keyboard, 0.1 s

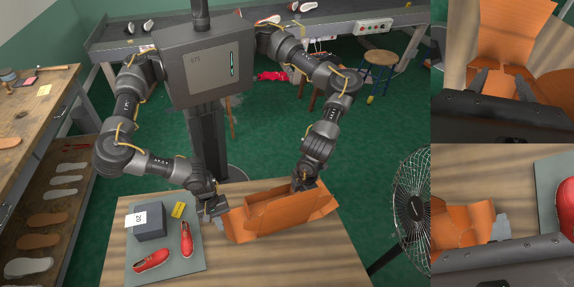R -46 850 395, 24 93 -29, -95 16 -25, 0. L 264 837 497, 0 100 -1, 26 -1 -97, 58. Base. Camera 919, -6 72 69, 100 8 0

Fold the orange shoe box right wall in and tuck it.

R> d9 r5 w4 k2 e1 l2
